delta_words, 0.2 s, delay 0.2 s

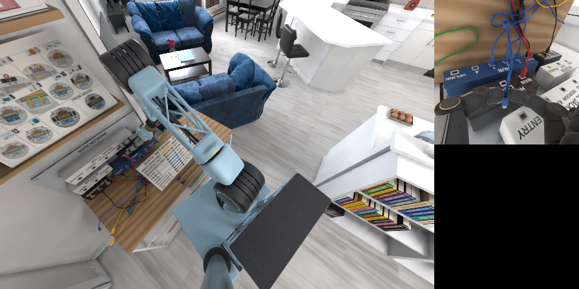R -538 856 554, -60 77 -21, -42 -53 -73, 4, tips 0 -17 158, 30 126 155, 0 11 160, -30 126 156. Base. Camera 1898, 0 84 54, 100 0 0

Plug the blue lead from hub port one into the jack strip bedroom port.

R left 39 up 28 near 57 tipnear 17 ccw 4 tipleft 11 close 4t500507496i500500501m500488493r500500500 B500500500
